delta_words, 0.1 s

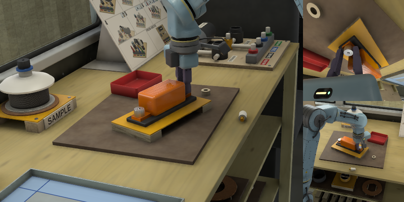R 56 405 1068, -1 100 0, 38 1 -93, 26. Camera 1331, -2 38 93, 100 6 0

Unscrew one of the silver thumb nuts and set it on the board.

R right 3 away 4 ccw 22 close 7
